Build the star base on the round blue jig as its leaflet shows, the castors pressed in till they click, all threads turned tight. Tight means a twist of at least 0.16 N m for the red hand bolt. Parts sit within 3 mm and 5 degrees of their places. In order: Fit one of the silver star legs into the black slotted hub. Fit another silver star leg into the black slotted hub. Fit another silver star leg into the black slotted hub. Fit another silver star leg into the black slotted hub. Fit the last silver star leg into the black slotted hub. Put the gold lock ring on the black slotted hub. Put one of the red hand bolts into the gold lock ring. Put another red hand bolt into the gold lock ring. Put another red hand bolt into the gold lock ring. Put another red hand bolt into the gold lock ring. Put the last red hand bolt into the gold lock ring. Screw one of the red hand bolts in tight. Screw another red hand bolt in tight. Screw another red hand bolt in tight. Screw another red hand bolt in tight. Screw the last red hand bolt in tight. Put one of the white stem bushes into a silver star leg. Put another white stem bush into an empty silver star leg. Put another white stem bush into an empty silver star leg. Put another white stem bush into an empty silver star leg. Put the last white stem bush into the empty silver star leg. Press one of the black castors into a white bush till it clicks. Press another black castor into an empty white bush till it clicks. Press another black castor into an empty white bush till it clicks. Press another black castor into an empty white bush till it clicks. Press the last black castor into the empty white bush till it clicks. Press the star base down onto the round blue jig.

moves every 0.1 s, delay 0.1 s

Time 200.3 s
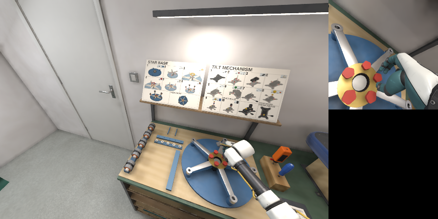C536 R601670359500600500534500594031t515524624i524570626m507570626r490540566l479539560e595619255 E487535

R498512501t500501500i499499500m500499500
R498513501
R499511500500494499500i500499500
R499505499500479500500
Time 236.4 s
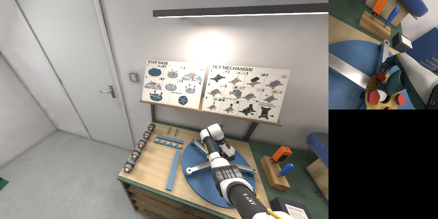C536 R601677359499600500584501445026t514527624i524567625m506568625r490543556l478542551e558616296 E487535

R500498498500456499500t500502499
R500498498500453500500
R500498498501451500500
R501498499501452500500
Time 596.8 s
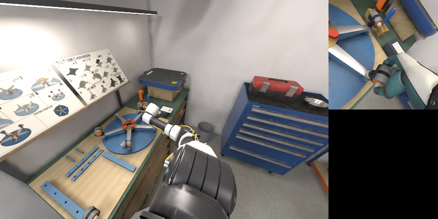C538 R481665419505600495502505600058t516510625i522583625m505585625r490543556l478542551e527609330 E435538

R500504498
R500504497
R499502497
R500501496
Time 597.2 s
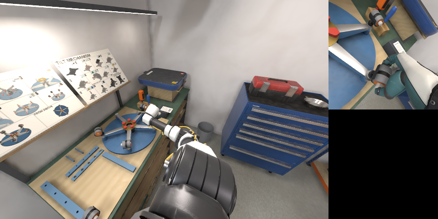C538 R481667418505600495502505600058t512510624i524582625m508585625r490543556l478542551e526610330 E435538

R500501496
R500503498500501500500
R500505499500502499500t510561473m498467490
R500507499
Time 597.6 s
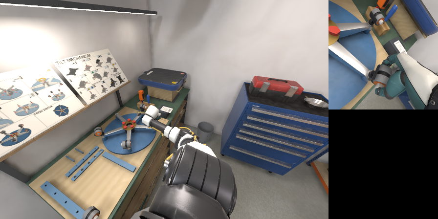C538 R481669418505600495503505600058t511510624i524581625m508585625r490543556l478542551e526611329 E435538

R500510497499501498500
R501512497t512562473i496470493
R501515498498501498500
R501516498
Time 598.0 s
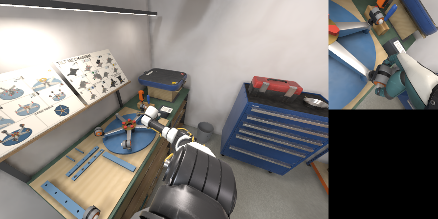C538 R481670420507600496504504600058t511510624i523581625m507585625r490543556l478542551e522612330 E435538

R501517497t511562473i498470493
R501518496497501499500
hold
hold
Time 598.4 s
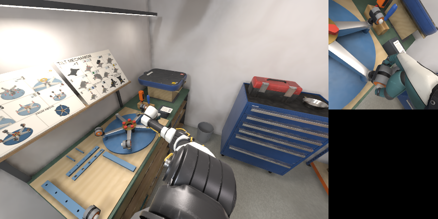C538 R481670421508600496504504600058t511509624i525580625m507584625r490543556l478542551e520613331 E435538

hold
R501513496498500501500
R501508496
R501505496499502502500
R500502495500505502500
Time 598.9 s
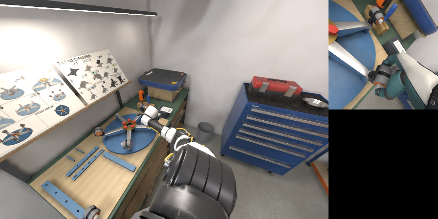C538 R481670420507600495504504600058t511509624i525580625m507584624r490543556l478542551e521612331 E435538

R500502495500508501500
R499502495499509500500
R499502495499509500500
R500502496499508500500
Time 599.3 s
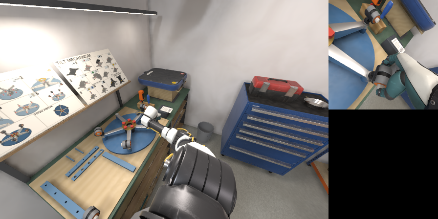C538 R481669418505600496513504599058t507509624i526579625m508585625r490543556l478542551e522613329 E435538

hold
R501502497t518562474m496467490
hold
hold
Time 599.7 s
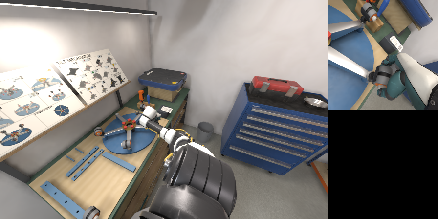C538 R481670418505600496518503598057t505510623i526579625m508585625r490543556l478542551e520613329 E435538

Rt520563473m498467489
R502502498498500500500
R502502499498496499500
R502502499499491499500
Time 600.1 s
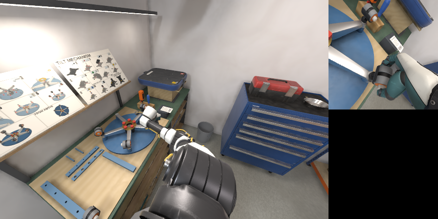C538 R481670418505600496516504599057t506509623i526579625m507585625r490543556l478542551e521613329 E435538

R502502500499489500500t519564473m498468490
R502502500499489500500
R501500501499490500500
R500499501500493500500
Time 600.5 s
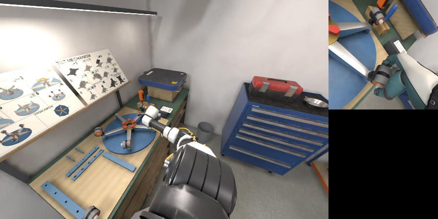C538 R481669419506600496501504600058t515508624i525579625m506583625r490543556l478542551e525612330 E435538

R499498500t508565472m500471491
R499496499500500501500
R499495499t505565472i496470492
R498494499
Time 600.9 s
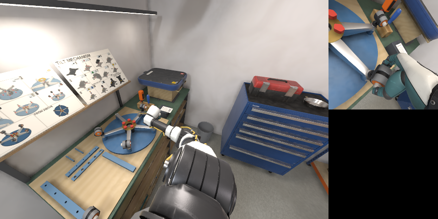C538 R481669418506600495494505600058t519508624i524580625m506582625r490543556l478542551e527610330 E435538

hold
Rt505564472i498470492m500471490
hold
hold
R499494499501500501500t504564472
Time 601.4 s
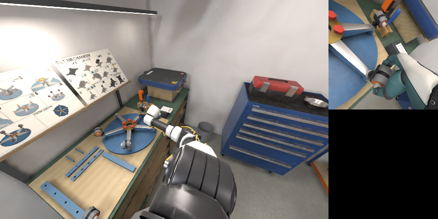C538 R481669418506600495495505600058t517508624i524580625m506583625r490543556l478542551e528610329 E435538

R499492499
R500492499t503564472
R500492499500499501500
hold
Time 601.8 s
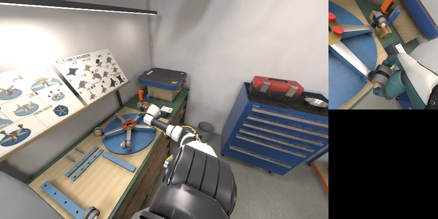C538 R481668418505600496495504600058t516508624i524580625m506583625r490543556l478542551e529610329 E435538

R500494498t502564473
hold
hold
R500493498
R501491498t501564473
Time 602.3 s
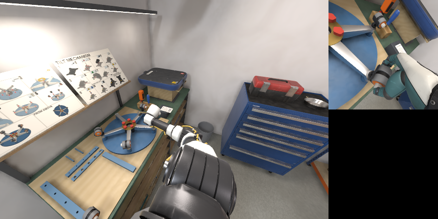C538 R481667418504600496495504600058t516508624i524580625m506583625r490543556l478542551e529609329 E435538

hold
hold
hold
R501490498t500563473
R501488498
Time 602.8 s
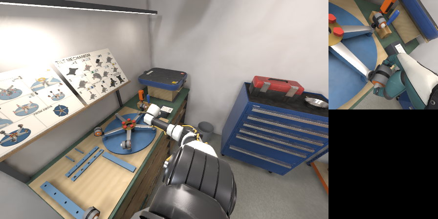C538 R481667418504600496495505600058t515508624i524580625m506583625r490543556l478542551e530609329 E435538

hold
hold
Rt499563473
R502492498
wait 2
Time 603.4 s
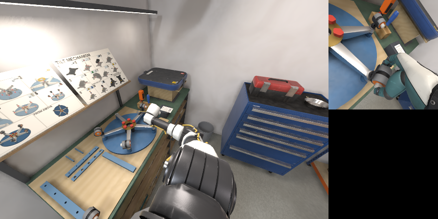C538 R481665417504600496496505600058t514509624i524581625m506584625r490543556l478542551e531608330 E435538

R502496498t498563473m500469490
R502499499500498499500
R502502499
R502503499500498499500
R502503498500497499500
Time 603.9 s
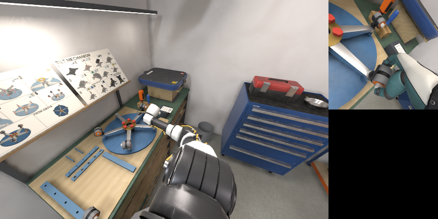C538 R481667418505600496497505600058t513509624i524581625m506584625r490543556l478542551e529609329 E435538

R502504498
R502505497
R501505496
Rt500562474
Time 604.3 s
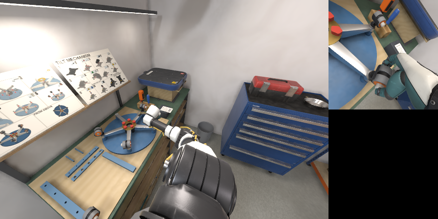C538 R481669419506600497496504600058t511509624i524581625m506584625r490543556l478542551e527611329 E435538

hold
hold
R500501495498499499500
R500501494498502499500
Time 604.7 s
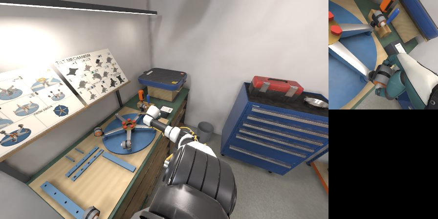C538 R481669419506600497497503600058t510509624i523581625m506584625r490543556l478542551e526611329 E435538

R500500493499503500500
R501500493499502500500
R501500494498500500500
hold
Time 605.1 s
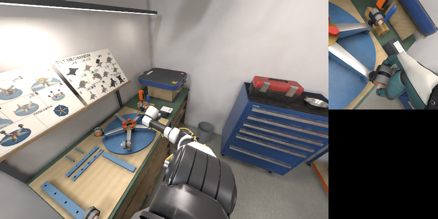C538 R481669418506600497504503600058t508510624i524581625m506585625r490543556l478542551e525612328 E435538

hold
Rt503549485i498477495m501474493
Rt499518498i500492499m501491499
Rt500499500i500501500m500501500
Rt499497499i500503500m499503500
Rt498496499i499505500m499504500
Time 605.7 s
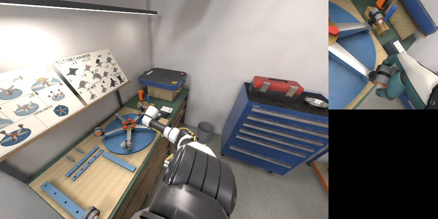C538 R481669418506600496503504600061t509508624i524582625m506586625r490543556l478542551e525612329 E435538

Rt503484499i499516500m500516500r500499502l501498502
Rt505489500i499517499m500516500r500498506l500499503
R500499499500500500500t506496501i500507500m500507500r500500505l501498505
Rt504503501i500496500m500495500r500499503l500499503
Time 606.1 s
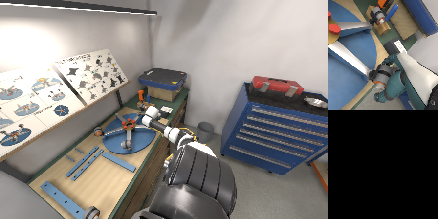C538 R481670418506600495502505600089t511496623i523598625m506601625r490541559l478541553e525612329 E435538

Rt502504501m500491500r500500502
Rr500500502l500500502
Rr500500502
R500496499t501506500i500495500m500495500r500499503l501499503
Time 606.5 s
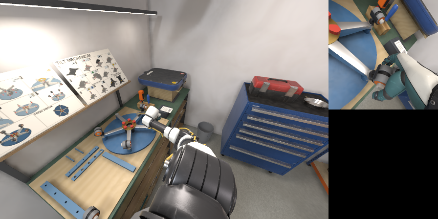C538 R481670418506600495502505600080t514499624i523594625m506595625r490541563l478540556e525612329 E435538

R500489498
R500480498t500505500i500495500m501495500
R501471498t500506500
R500466497500501500500t501517499i500492500m500491499r500501498l500501498
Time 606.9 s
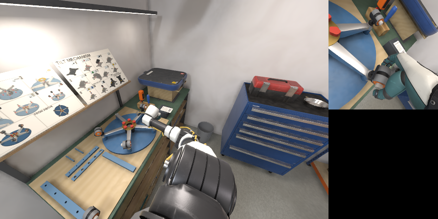C538 R481666417506600495502505600070t515505624i523589625m506590625r490540566l479539559e527610330 E435538

R497470490502505500500t500501500i500499500m500499500r500500501l500501500
R493481482504510500500t500495500r500500501l500500501
R489495474505514500500
R487503470506516501500
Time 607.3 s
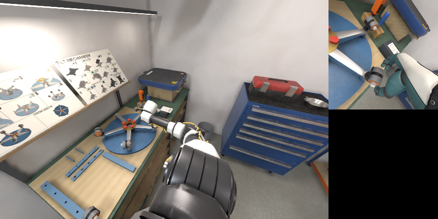C538 R480656414505600498509502600061t515510624i523586625m506586625r490540566l479539559e532606331 E435538

R486506468507516500500i500501500
R486504468507517499500
R485505468507517499500
R486507468506517499500
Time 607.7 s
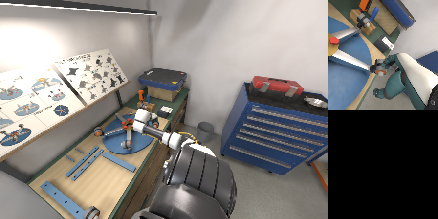C538 R475658402506600506531492595066t515506624i523587625m507587625r490540566l479539560e527617323 E435538

R486512468506517498500
R486514468506517497500
R486516468507517497500
R486515469507516497500
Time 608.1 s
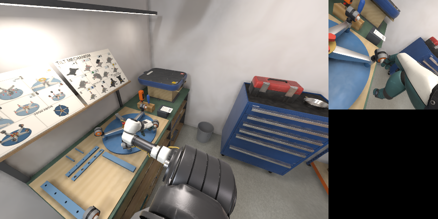C538 R469662390510599513553483583066t515506624i523587625m507587625r490540566l479539560e513627311 E435538

R487513474505514497500
R490509480503510498500
R495504489502506499500
hold
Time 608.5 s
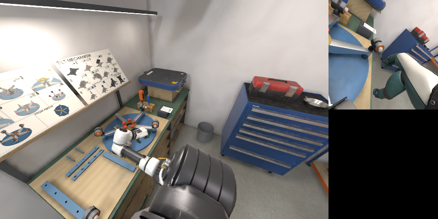C538 R464668380517597518567475570066t515506624i523587625m507587625r490540566l479539560e501631302 E435538

hold
hold
hold
R501499499
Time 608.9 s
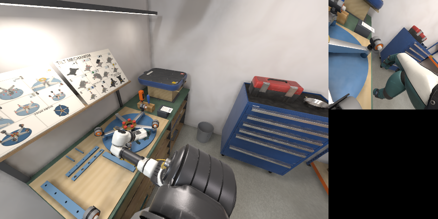C538 R464669379518597519569474568066t515506624i523587625m507587625r490540566l479539560e500631301 E435538

hold
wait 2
B500502501
B498508505
B496517511
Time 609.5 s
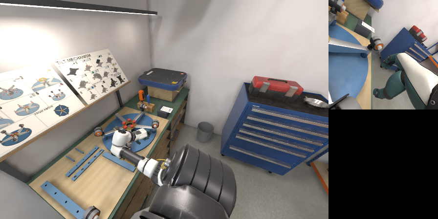C538 R464669379518597518569475568066t515506624i523587625m507587625r490540566l479539560e500631301 E435538

B493526517
R500496495 B492535522
B489543527
B488549532
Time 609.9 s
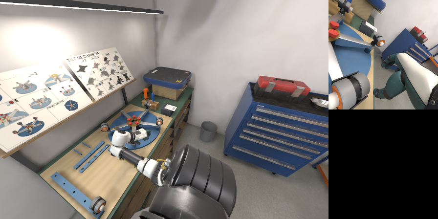C538 R464669378518597518569475568066t515506624i523587625m507587625r490540566l479539560e500632299 E435538

B486553535
B485557537
B484559538
B485560539
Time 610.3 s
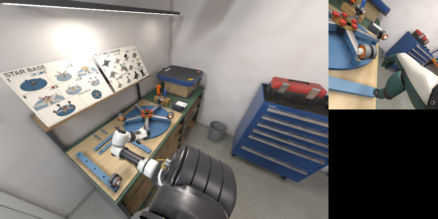C538 R464669379518597518569474568066t515506624i523587625m507587625r490540566l479539560e501632301 E435538

B485559538
B485557537
B486553534
B487548531
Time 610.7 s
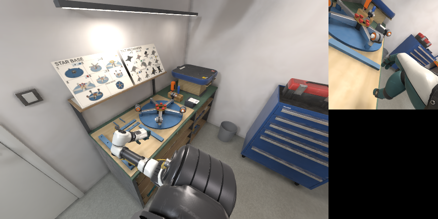C538 R465669379518597519569474568066t515506624i523587625m507587625r490540566l479539560e501631302 E435538

B489542527
B491535523
B494527517
B496517511
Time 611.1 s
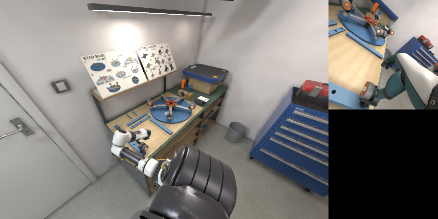C538 R465669380518597519569474568066t515506624i523587625m507587625r490540566l479539560e501631303 E435538

B498509506
hold
hold
hold
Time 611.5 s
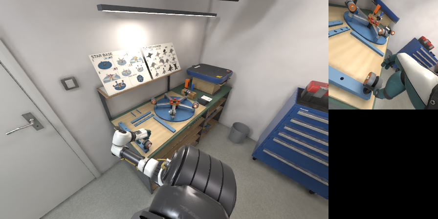C538 R465669380518597519569474568066t515506624i523587625m507587625r490540566l479539560e501631303 E435538

hold
hold
hold
hold
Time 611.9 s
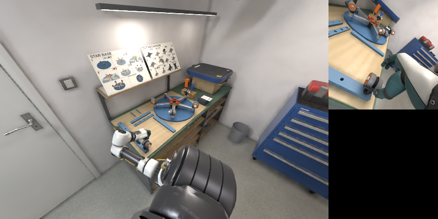C538 R464669379518597519569474568066t515506624i523587625m507587625r490540566l479539560e500631301 E435538

hold
R503508501
R506518501
R507525501500500499500
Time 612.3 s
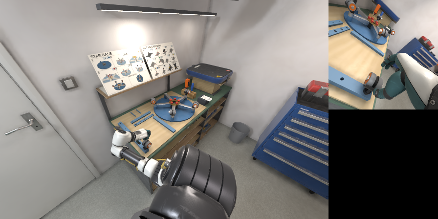C538 R465670379518597519569474568066t515506624i523587625m507587625r490540566l479539560e501632301 E435538

R506526501
R503523500
R501518499
R500509499
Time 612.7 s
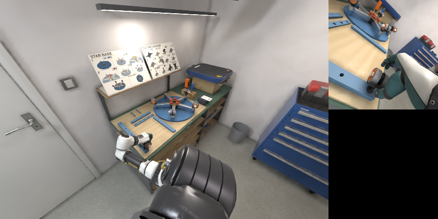C538 R467681380519597518568474568066t515506624i523587625m507587625r490540566l479539560e501632300 E435538

R500503499
hold
Rt500506500i500495500m500495500
hold
